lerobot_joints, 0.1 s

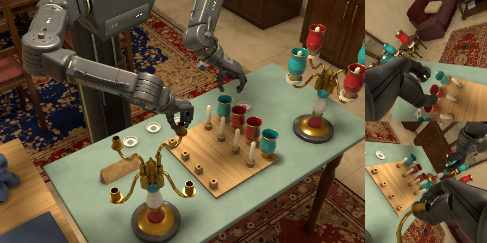R joints 97 45 -106 77 131 -59 -80, 584 -190 319, 19 2 -98, -9 100 0, 16, tips 12 25 104, 20 52 105, 5 54 105, -9 36 47, -18 35 42. L joints 116 1 -128 84 87 -78 124, 579 33 330, 3 2 -100, -70 -71 -4, 37, tips 12 -14 104, 20 -64 105, 5 -64 105, -8 -34 55, -18 -33 50. Torso joints 817. Base. Camera 1187 -771 1090, -53 52 -67, 70 71 -1
{"right_j1.pos": 97.2, "right_j2.pos": 45.4, "right_j3.pos": -105.5, "right_j4.pos": 77.3, "right_j5.pos": 131.1, "right_j6.pos": -58.8, "right_j7.pos": -80.2, "right_grip.pos": 20, "right_thumb_x.pos": 12.1, "right_thumb_y.pos": 24.6, "right_thumb_z.pos": 104.1, "right_index_x.pos": 20.4, "right_index_y.pos": 52.4, "right_index_z.pos": 105.1, "right_middle_x.pos": 5.5, "right_middle_y.pos": 54.0, "right_middle_z.pos": 105.0, "right_ring_x.pos": -8.9, "right_ring_y.pos": 36.3, "right_ring_z.pos": 47.2, "right_little_x.pos": -18.3, "right_little_y.pos": 34.8, "right_little_z.pos": 42.5, "left_j1.pos": 115.7, "left_j2.pos": 1.4, "left_j3.pos": -128.1, "left_j4.pos": 83.7, "left_j5.pos": 86.5, "left_j6.pos": -77.7, "left_j7.pos": 123.6, "left_grip.pos": 46, "left_thumb_x.pos": 12.1, "left_thumb_y.pos": -14.4, "left_thumb_z.pos": 104.0, "left_index_x.pos": 20.4, "left_index_y.pos": -64.4, "left_index_z.pos": 105.4, "left_middle_x.pos": 4.7, "left_middle_y.pos": -64.4, "left_middle_z.pos": 105.1, "left_ring_x.pos": -8.3, "left_ring_y.pos": -33.8, "left_ring_z.pos": 55.2, "left_little_x.pos": -18.2, "left_little_y.pos": -32.6, "left_little_z.pos": 50.1, "t1.pos": 817.3, "forward.pos": 0.0, "left.pos": 0.0, "turn_left.pos": 0.0}

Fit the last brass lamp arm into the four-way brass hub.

{"right_j1.pos": 96.9, "right_j2.pos": 45.4, "right_j3.pos": -105.6, "right_j4.pos": 77.2, "right_j5.pos": 131.0, "right_j6.pos": -58.7, "right_j7.pos": -80.3, "right_grip.pos": 2, "right_thumb_x.pos": 13.1, "right_thumb_y.pos": 43.6, "right_thumb_z.pos": 97.2, "right_index_x.pos": 18.2, "right_index_y.pos": 43.7, "right_index_z.pos": 102.1, "right_middle_x.pos": 5.0, "right_middle_y.pos": 45.6, "right_middle_z.pos": 102.0, "right_ring_x.pos": -9.1, "right_ring_y.pos": 36.6, "right_ring_z.pos": 47.1, "right_little_x.pos": -17.7, "right_little_y.pos": 34.0, "right_little_z.pos": 43.2, "left_j1.pos": 115.7, "left_j2.pos": 1.4, "left_j3.pos": -128.1, "left_j4.pos": 83.7, "left_j5.pos": 86.5, "left_j6.pos": -77.7, "left_j7.pos": 123.6, "left_grip.pos": 47, "left_thumb_x.pos": 12.1, "left_thumb_y.pos": -14.5, "left_thumb_z.pos": 104.0, "left_index_x.pos": 20.4, "left_index_y.pos": -63.8, "left_index_z.pos": 105.3, "left_middle_x.pos": 4.7, "left_middle_y.pos": -64.0, "left_middle_z.pos": 105.0, "left_ring_x.pos": -8.3, "left_ring_y.pos": -33.9, "left_ring_z.pos": 55.3, "left_little_x.pos": -18.0, "left_little_y.pos": -32.5, "left_little_z.pos": 50.1, "t1.pos": 817.3, "forward.pos": 0.0, "left.pos": 0.0, "turn_left.pos": 0.0}
